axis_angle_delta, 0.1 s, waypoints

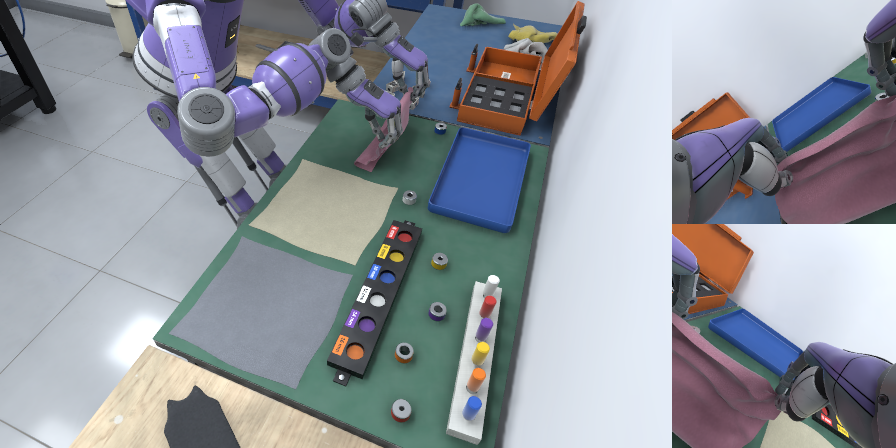R 490 -125 113, 11 0 -99, 99 0 11, 0, tips 16 42 122, 21 56 125, 4 56 124, -12 52 122. L 489 73 109, 10 0 -99, -99 1 -10, 0, tips 16 -42 123, 21 -57 125, 4 -57 125, -13 -53 122. Base. Camera 723 -944 731, -27 63 -73, 92 39 0

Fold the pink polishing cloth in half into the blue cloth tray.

right position: 0.0 0.0 2.2; rotation: 0.12 -0.99 -0.02 1.1; gripper: 0.1; thumb: 0.0 0.4 -0.1; index: 0.0 -0.4 -0.1; middle: 0.0 -0.1 0.0; ring: 0.0 0.0 0.0
left position: 0.0 0.0 2.8; rotation: 0.11 0.99 -0.07 0.3; thumb: 0.1 -0.4 -0.2; index: -0.1 0.5 -0.2; middle: 0.0 0.2 -0.1; ring: 0.0 0.0 0.0
base: 0.0 0.0 0.0
